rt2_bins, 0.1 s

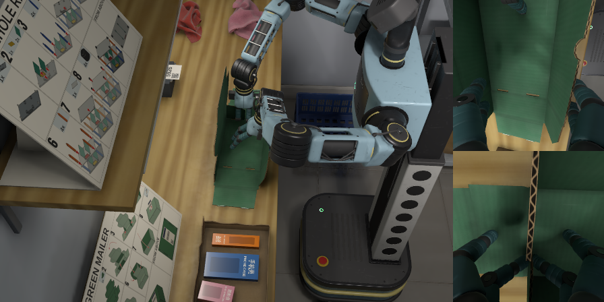R 467 -131 815, 0 0 -100, 1 100 0, 87, tips 19 -49 130, 19 54 130, -19 8 125, -19 -5 124. L 426 47 874, 22 0 -98, -97 3 -22, 112, tips 19 65 131, 19 -66 131, -19 -66 131, -19 64 132. Base. Camera 372 1148 2235, 8 -62 -78, -100 -9 -3

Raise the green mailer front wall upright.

0 128 128 128 128 128 128 58 128 128 128 128 128 128 128 128 128 128 128 128 127 128 122 128 138 128 3 128 128 128 128 128 128 128 128 128 128 128 128 128 128 128
